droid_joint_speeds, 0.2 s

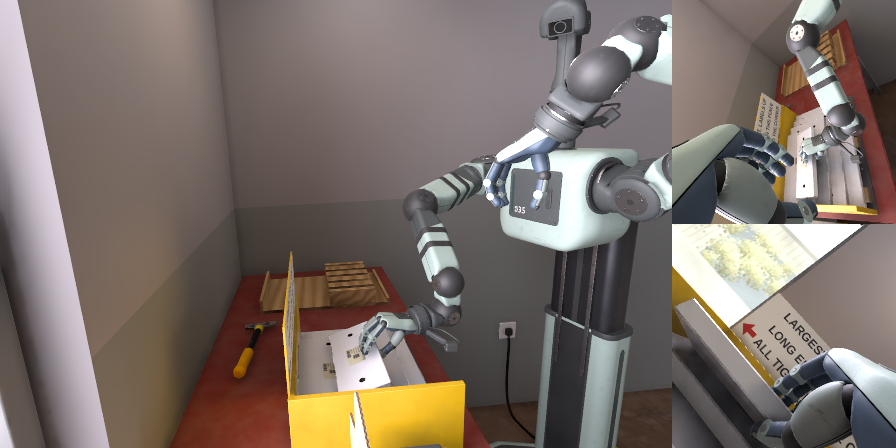R joints 82 -9 51 75 56 83 5, 591 22 126, 73 -4 -68, 68 -4 73, 20, tips 13 17 105, 19 50 107, 4 49 106, -10 47 103. L joints 159 55 51 105 58 -51 -94, 418 228 460, 1 2 -100, -35 94 1, 36, tips 12 -15 104, 18 -64 105, 3 -64 105, -10 -64 102. Torso joints 824. Base. Camera 915 690 576, -35 -91 -22, -93 37 -4

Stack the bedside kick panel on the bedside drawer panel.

[-0.44, -0.28, -0.35, -0.49, -0.12, 0.52, -0.07, 0.88, 0.000, 0.000, 0.000, 0.000, 0.000, 0.000, -0.003, 0.006, 0.000, 0.000, 0.006, -0.001, 0.01, 0.01, 0.01, 0.02, 0.00, 0.00, 0.01, 0.56, 0.000, 0.000, 0.000, 0.000, 0.000, 0.000, 0.000, 0.000, 0.000, 0.000, 0.000, 0.000, 0.001, 0.000, 0.000, 0.00]
